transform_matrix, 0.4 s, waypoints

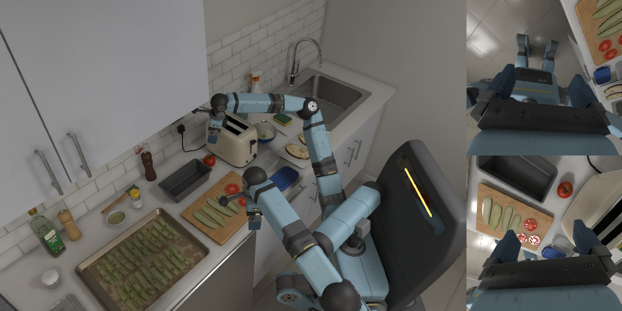R 564 -526 301, 19 -7 -98, -11 -99 5, 94. L 432 -27 358, 0 0 -100, 0 -100 0, 94. Camera 526 723 1344, -3 -72 -69, -100 5 -1
right matrix: 0.974 -0.114 0.193 0.564 -0.102 -0.992 -0.070 -0.526 0.200 0.048 -0.979 0.301; gripper: 0.094
left matrix: 1.000 0.001 0.000 0.432 0.001 -1.000 0.000 -0.027 0.000 0.000 -1.000 0.358; gripper: 0.094

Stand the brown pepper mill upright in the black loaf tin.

right matrix: 0.764 -0.354 0.540 0.709 -0.245 -0.932 -0.266 -0.509 0.597 0.071 -0.799 0.231
left matrix: 1.000 0.001 0.000 0.432 0.001 -1.000 0.000 -0.027 0.000 0.000 -1.000 0.357
